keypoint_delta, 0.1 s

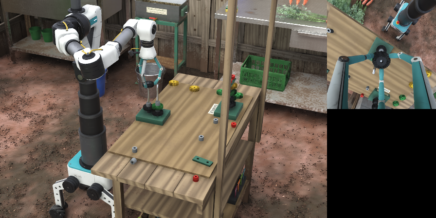R -80 1081 2097, 0 100 0, 36 0 93, 52, tips 0 -33 199, 28 16 199, -28 16 199. Base. Camera 1290, 0 51 86, 100 0 0

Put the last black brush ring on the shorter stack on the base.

R499507499506499515496499487t500515497i480488494m519488494 B500500500
